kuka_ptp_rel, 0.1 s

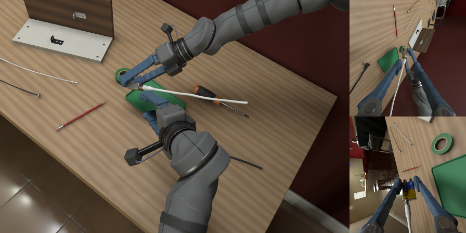R joints 101 10 -141 67 34 11 -31, 751 34 126, 49 64 -60, -8 -65 -76, 34. L joints 43 42 -46 125 51 -77 -30, 608 114 221, 78 -38 -50, 45 -22 87, 34. Camera 334 443 796, 30 -50 -81, -76 -64 11

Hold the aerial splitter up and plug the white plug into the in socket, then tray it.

R: PTP_REL {A1 0.30, A2 0.76, A3 0.55, A4 1.94, A5 -1.08, A6 -3.16, A7 -1.19}
R: GRIP(0.0)
L: PTP_REL {A1 -0.10, A2 1.93, A3 0.79, A4 1.62, A5 1.32, A6 -0.02, A7 0.46}
